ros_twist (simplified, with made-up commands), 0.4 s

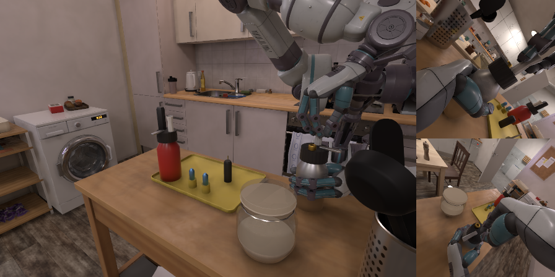R 535 -189 219, 1 -1 -100, 23 -97 1, 1, tips 21 46 153, 30 63 154, 5 73 155. L 548 -236 82, -2 -100 -8, -100 2 0, 44, tips 22 -22 152, 30 -89 154, 6 -82 153. Base. Camera 1152 -271 409, -88 -33 -34, -34 94 -3

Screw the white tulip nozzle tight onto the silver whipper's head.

right_twist: {linear: {x: 0.000, y: 0.000, z: -0.001}, angular: {x: 0.00, y: 0.00, z: 0.02}}
right_gripper: {position: 0.002}
right_thumb: {thumb_x: 0.002, thumb_y: -0.028, thumb_z: 0.008}
right_index: {index_x: 0.002, index_y: 0.008, index_z: 0.002}
right_middle: {middle_x: -0.002, middle_y: 0.013, middle_z: 0.006}
left_twist: {linear: {x: 0.000, y: 0.000, z: 0.000}, angular: {x: 0.00, y: 0.00, z: 0.00}}
left_gripper: {position: 0.028}
left_thumb: {thumb_x: 0.000, thumb_y: 0.000, thumb_z: 0.000}
left_index: {index_x: 0.000, index_y: 0.000, index_z: 0.000}
left_middle: {middle_x: 0.000, middle_y: 0.000, middle_z: 0.000}
cmd_vel: {linear: {x: 0.000, y: 0.000}, angular: {z: 0.000}}
